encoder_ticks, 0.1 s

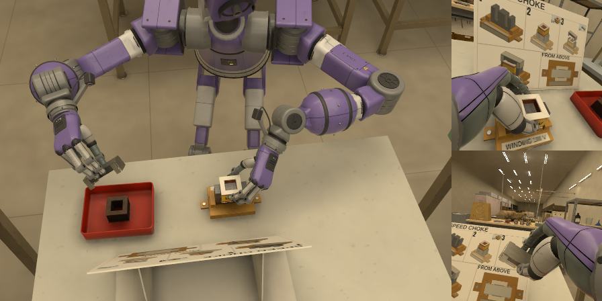R joints 105 55 -30 94 -99 56 -152, 653 -230 263, 39 60 -70, 86 4 51, 23, tips 15 27 125, 23 65 126, 6 65 125, -10 43 55. L joints 120 56 -81 124 -130 51 -71, 564 51 81, 14 -72 -68, -98 -20 1, 47, tips 14 -15 124, 23 -76 125, 6 -76 125, -10 -43 56. Torso joints 253. Base. Camera 1174 84 1056, -60 -5 -80, -8 100 0
3244,2672,1704,3120,920,2690,322,23,15,27,125,23,65,126,6,65,125,-10,43,55,3409,2681,1127,3456,568,2625,1240,47,14,-15,124,23,-76,125,6,-76,125,-10,-43,56,253,0,0,2048

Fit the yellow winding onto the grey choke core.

3245,2673,1704,3120,921,2691,322,8,18,48,118,23,55,123,6,58,122,-10,43,55,3400,2682,1126,3458,556,2621,1244,32,17,-37,120,23,-65,123,5,-65,122,-10,-43,56,253,0,0,2048
